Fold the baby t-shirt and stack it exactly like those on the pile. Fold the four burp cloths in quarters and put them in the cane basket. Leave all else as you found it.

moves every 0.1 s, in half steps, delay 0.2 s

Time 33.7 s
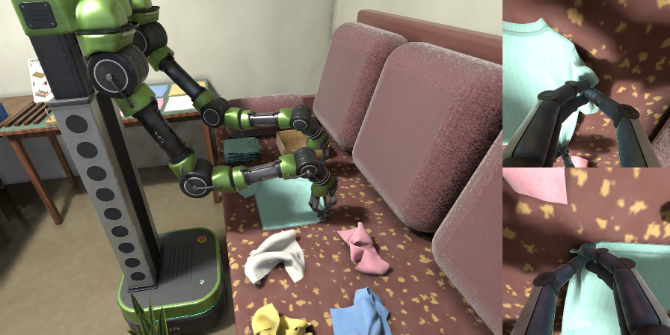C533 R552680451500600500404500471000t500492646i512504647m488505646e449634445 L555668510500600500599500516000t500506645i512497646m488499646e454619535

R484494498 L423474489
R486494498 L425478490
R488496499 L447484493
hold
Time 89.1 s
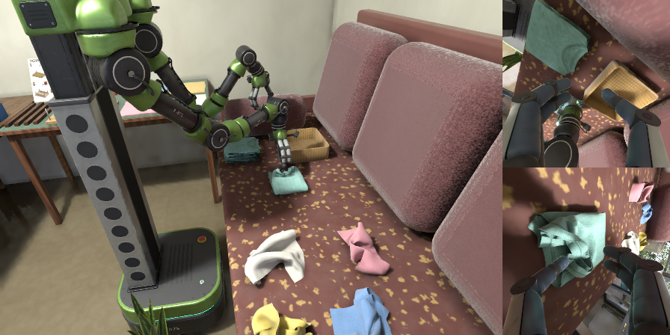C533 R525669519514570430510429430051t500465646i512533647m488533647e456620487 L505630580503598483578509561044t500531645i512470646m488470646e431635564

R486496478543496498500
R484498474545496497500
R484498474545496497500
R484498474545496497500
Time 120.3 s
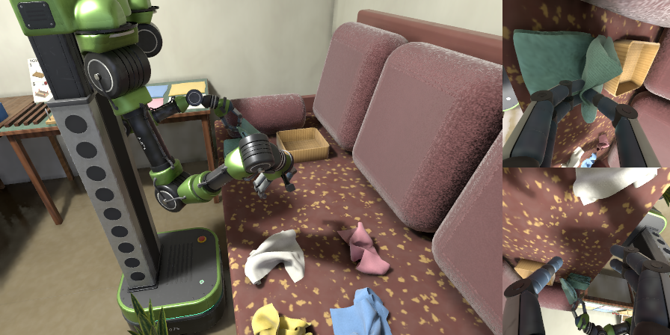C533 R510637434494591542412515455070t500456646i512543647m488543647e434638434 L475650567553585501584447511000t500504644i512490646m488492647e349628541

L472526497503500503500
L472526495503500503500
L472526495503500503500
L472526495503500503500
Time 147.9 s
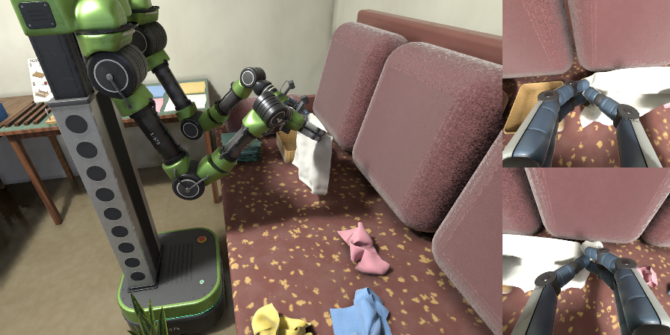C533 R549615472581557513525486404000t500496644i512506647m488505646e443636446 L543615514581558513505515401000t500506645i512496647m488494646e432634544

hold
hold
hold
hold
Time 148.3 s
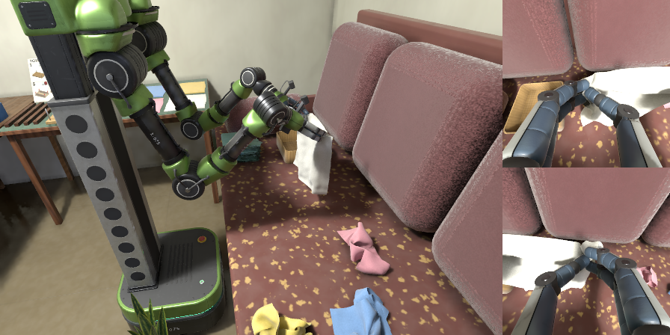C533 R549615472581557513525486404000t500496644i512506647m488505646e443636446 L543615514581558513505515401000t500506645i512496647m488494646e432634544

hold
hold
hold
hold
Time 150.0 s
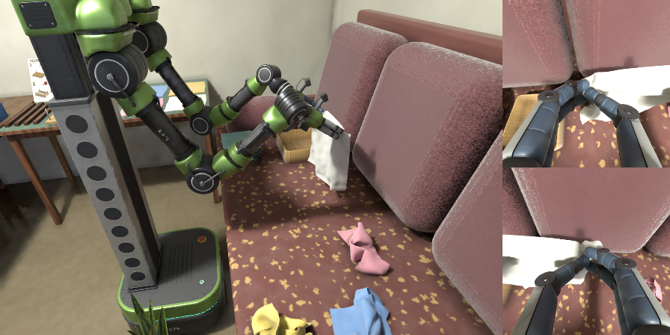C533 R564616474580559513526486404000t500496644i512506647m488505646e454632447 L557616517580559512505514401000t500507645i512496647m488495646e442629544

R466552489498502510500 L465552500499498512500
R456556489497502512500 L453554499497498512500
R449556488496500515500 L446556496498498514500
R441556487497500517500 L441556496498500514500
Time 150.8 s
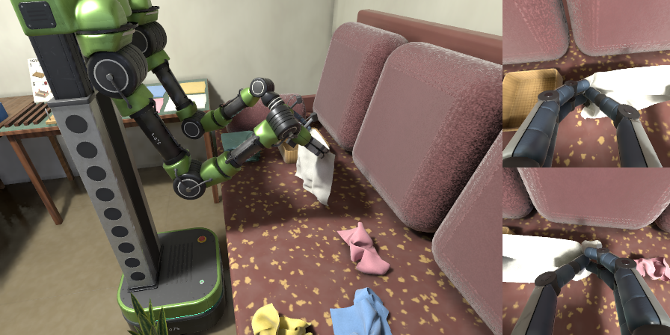C533 R552632472572569512527488405000t500496644i512506647m488504646e443636446 L545632515572569511503513401000t500507645i512496647m488495646e432634545

R439556486498500514500 L438556495498498516500
R437554487498500514500 L436554494498498514500m500519490
R434554486498500514500 L434554495498498514500
R434552486496502515500 L433554493498500514500
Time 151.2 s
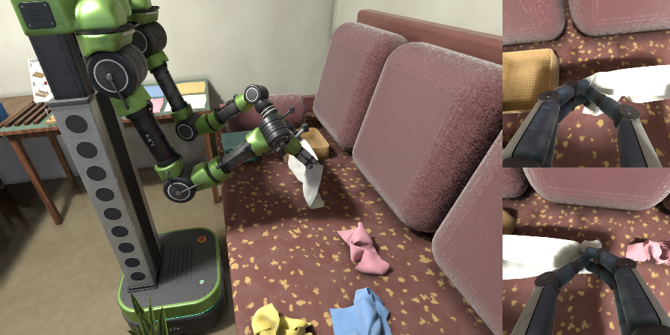C533 R541643470565575511528489405000t500496644i512506647m488504646e433639446 L534643514565575510502512401000t500507645i512496647m488495646e423637547

R434552486496502515500 L433554493498500514500
R434554486496502515500 L433554493498500514500
R434554486498500514500 L434554495498498514500
R432552487498500514500 L433554493498498514500
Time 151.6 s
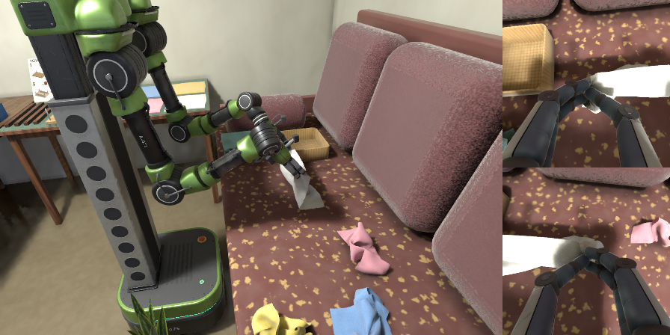C533 R531651469559580509529490405000t500496644i512506647m488504646e424641446 L524652512559580509501511401000t500507645i512496647m488495646e415640549

R428550486498500514500 L429552493498498514500
R423548485496500515500 L422548492498500514500
R420548484498500514500 L417546491499500513500
R418546484497502512500 L417546491499500513500
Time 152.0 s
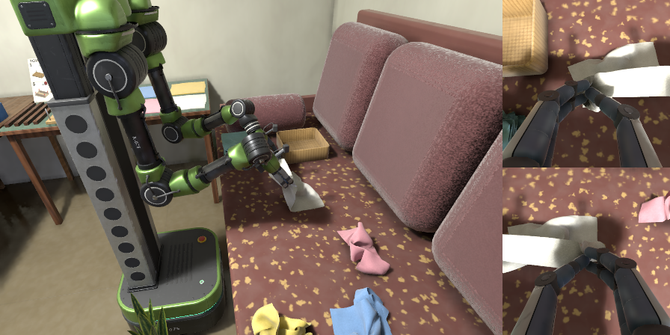C533 R521659467554584509530491405000t500496644i512506647m488504646e417642445 L514659510554584508501509400000t500507645i512496647m488495646e409641550

R416546485497502512500 L417548491499500513500
R416544485497500512500 L417546491499498513500
R418538484496500511500 L417540491499498512500
R420532484498500510500 L419532491498498510500
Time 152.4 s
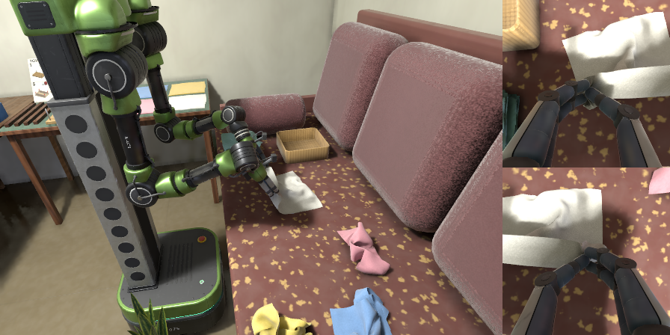C533 R508667465548587508530492405000t500496644i512506647m488504646e406642445 L501667508548588507500508400000t500507645i512496647m488495646e400642553

R421526485497500508500 L419526491499500507500
R421522485499500507500 L420524492499500507500
R421522485499500507500 L420524492499500507500
R425520486498502505500 L424522493499500507500
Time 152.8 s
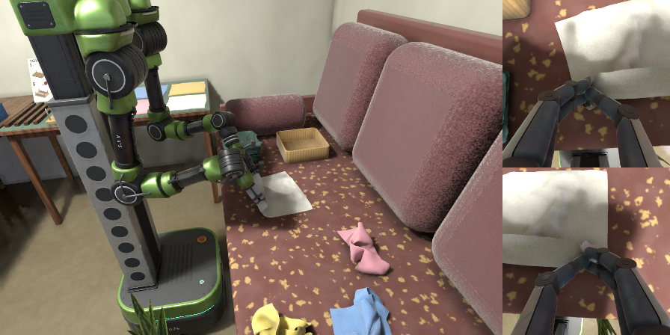C533 R496672463543590507531493405000t500496644i512506647m488504646e394640446 L489672506543590507500507400000t500507645i512496647m488495646e391642557

R446514487 L445516494
R470508492497502503500
L486504502
hold
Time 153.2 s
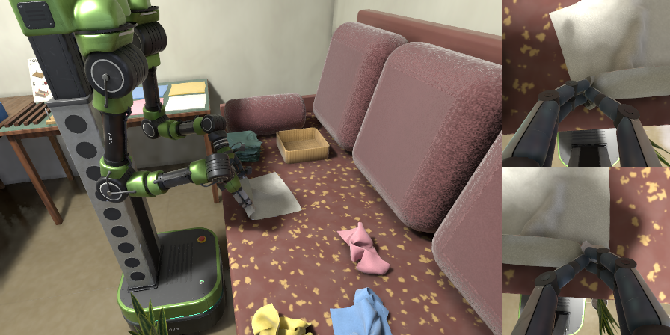C533 R485675461541591507531493405000t500496644i512506647m488504646e383637448 L478675505541591506499507400000t500507645i512496647m488495646e383641562

hold
hold
hold
hold
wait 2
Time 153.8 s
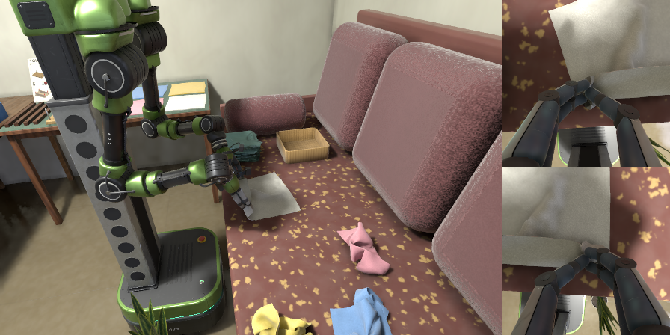C533 R484675461540591506531493405000t500496644i512506647m488504646e383637448 L477675505540591506499507400000t500507645i512496647m488495646e382640563

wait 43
R514472502502508504500 L511474506502502505500
R531450506506518508500 L524450509504506509500
R549442511508524512500 L539444513504508509500
R560452512508528514500 L547454516504508509500
R564464515508530514500 L552466518504508509500
R567472516508530514500 L555472519503508507500
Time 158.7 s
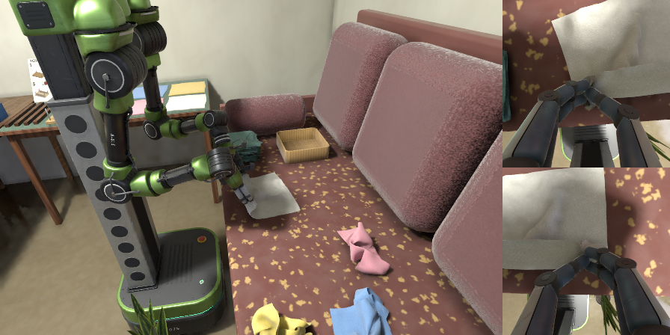C533 R489669463537593506522497403000t500496644i512506647m488504646e391640446 L481669506537593505495508400000t500507645i512496647m488495646e390641558

R572486518507530515500 L561488518503508507500
R579502519506530517500 L566504520502508510500
R583516519504530518500 L573518520502508510500
R583522519505530520500 L573524520502508510500
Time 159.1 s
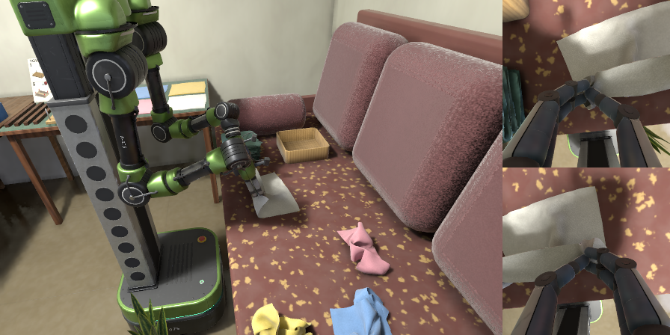C533 R499665465531595505508502400000t500496644i512506647m488503646e402641445 L489665508534594505491509401000t500507645i512496647m488495646e397642554

R574530517503528516500 L564532519501508508500
R561534514504526514500 L551536516501508508500
R551542512503524512500 L543542513501506508500
R544542511503522512500 L538542511501506506500
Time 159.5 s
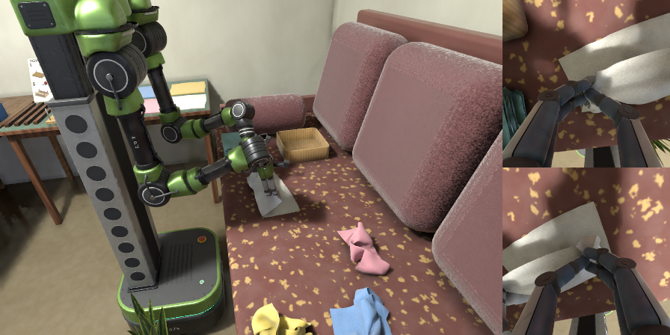C533 R513670468519598503490505401000t500496644i512504646m488503645e419641446 L502670511529596505485509401000t500506645i512496647m488495646e411640550

R536540508500518511500 L531540510500504504500t500475485
R527536505499512507500 L521538508500502504500
R518534505498510505500 L516534506
R512530503500508504500m500483491 L511530504
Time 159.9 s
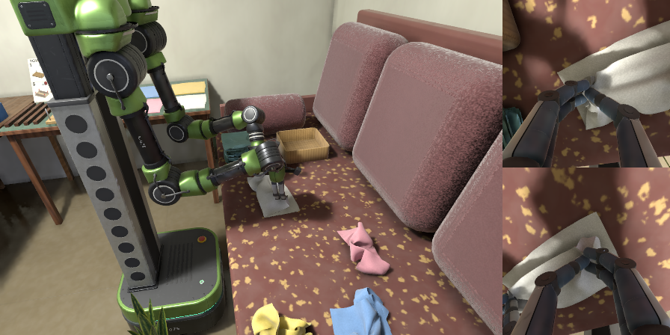C533 R520676470513599502478505403000t500496644i512504646m488503645e425641446 L508676513525597504482509402000t500506645i512496647m488495646e416639549

R508520503 L506522504501500502500
R504510500
hold
hold
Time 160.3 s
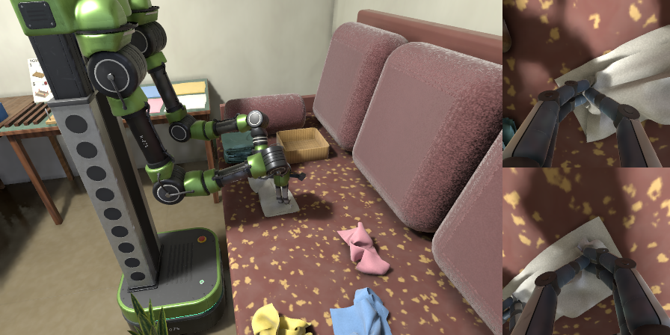C533 R522681471510599502474504404000t500496644i512504646m488502645e427640446 L510681513524597504482509402000t500506645i512496647m488495646e417639549

hold
R504498500 L501498506
R513498499 L506498513
R517496499 L510496517
R518496496 L511498519
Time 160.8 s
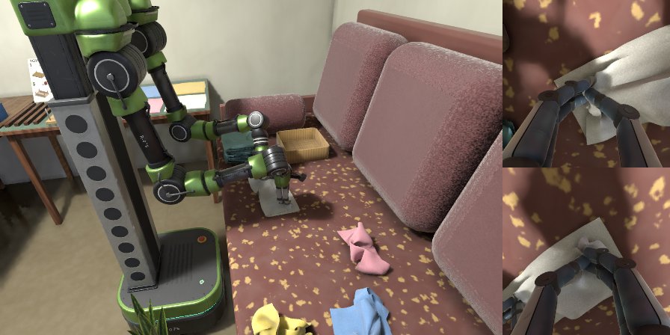C533 R522681471510599502474505404000t500496644i512504646m488502645e427640446 L510681513524597504482509402000t500506645i512496647m488495646e417639549

R514500496 L506502517
R507504497 L501506513
hold
hold
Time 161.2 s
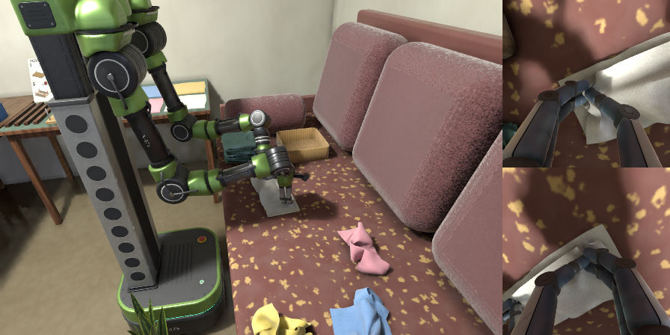C533 R525681471510599502474505404000t500496644i512504646m488502645e430640447 L512681515524597504482508402000t500507645i512496647m488495646e419639550

R501500493
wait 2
Rt500520488i500484492m500487493 L496502506501500502500t500478487i500517490m500515491
Rt500502496i500501497m500503498 Lt500496495i500500496m500499497
Rt500483501i500514500m500518501 Lt500516500i500483499m500481500
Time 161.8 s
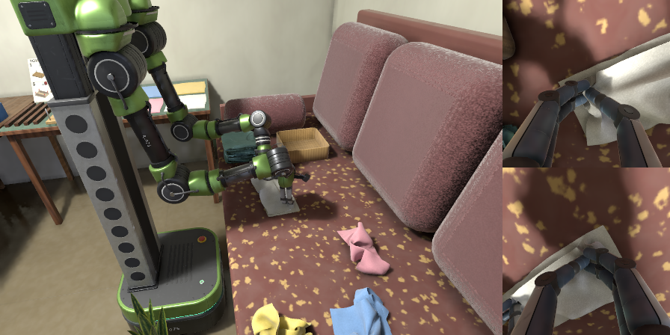C533 R525682471510599503474505404000t500496644i512504646m488502645e430640447 L512682516524597503481508402000t500507645i512497647m488495646e419639550

Rt500477501i500522501m500525502 L496500506t500524501i500477500m500478501
Rt500474502i500524502m500524502 Lt500524502i500475501m500477502
Rt500485501 Lt500512501i500485501m500488501
Rt500494500 Li500494500
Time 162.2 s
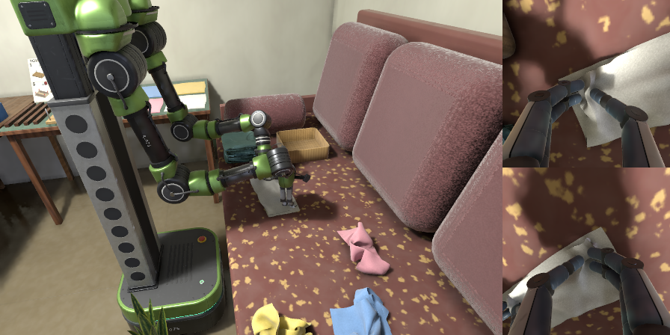C533 R526682470510599502474504404024t500478645i512518646m488520646e430640447 L512682516523597504481508402028t500524645i512480646m488478646e419639550

Rm500502500
hold
hold
R498498501 L498498501
R498496501 L498496501
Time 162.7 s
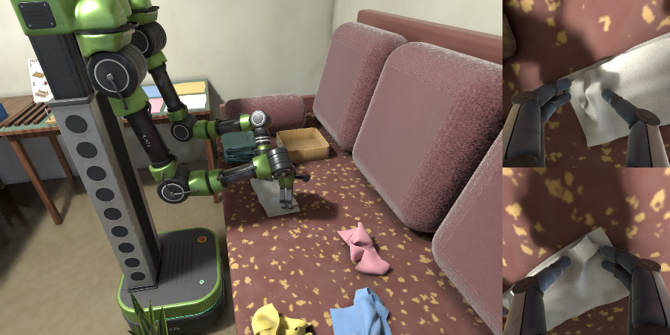C533 R526682470510599502474504404044t500469645i512530647m488530647e430640447 L512682516523597504481508402044t500531645i512470646m488470647e419639550

R497494499 L498494501
R499492498 L499492503
R499492498 L499492503
R499492498 L497492503
R499492498 L497492503
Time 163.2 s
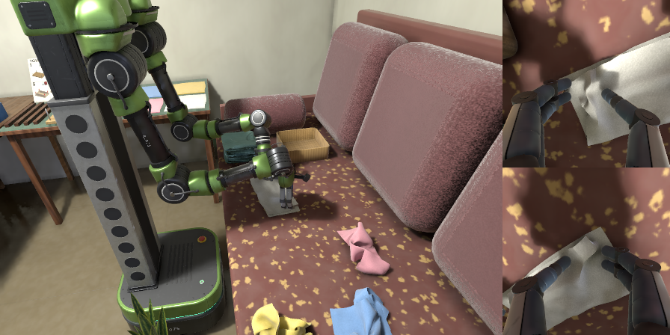C533 R526681470511599502474504404044t500469645i512530647m488530647e430640447 L512681517523597504481508402044t500531645i512470646m488470647e419639550

hold
R498486496 L499486503
R500474496 L498474505
R501462493 L500462509
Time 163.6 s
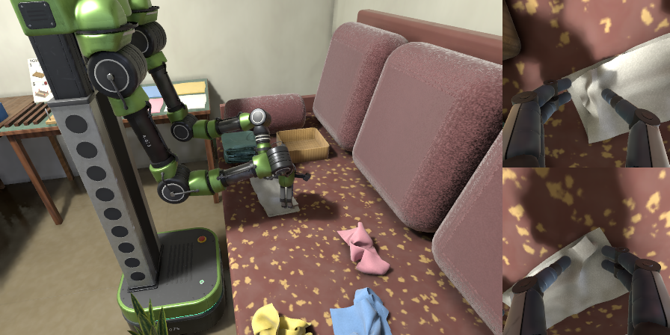C533 R526680470510599502474504404044t500469645i512530647m488530647e430640446 L512680517523597504481508402044t500531645i512470646m488470647e419639550

R503454492 L500456511
R503448483500500496500 L498450505500496496500
R506440471501500488500 L493440499499492487500
R507434457503500483500 L488434492496486482500
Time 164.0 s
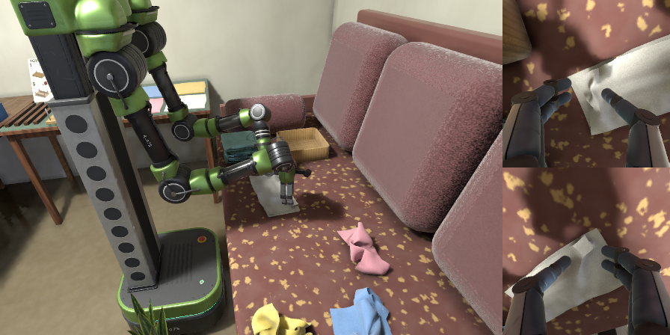C533 R526673468511599502474505404044t500469645i512530647m488530647e432639446 L512673518524597504482508402044t500531646i512470646m488470647e420639550

R506430451504500479500 L485430487496482477500
R507428448503500477500 L486428484496480477500
R509428448502500475500 L486428484496480477500
R507440457502500479500 L488440488498484481500
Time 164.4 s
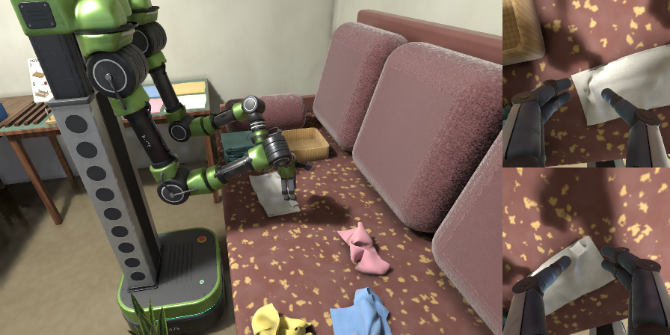C533 R528664462520598503475509404044t500469645i512530647m488530647e431640445 L511664517532595504490508401044t500531646i512470646m488470647e416639550

R504462474 L491462495499490487500
hold
hold
hold
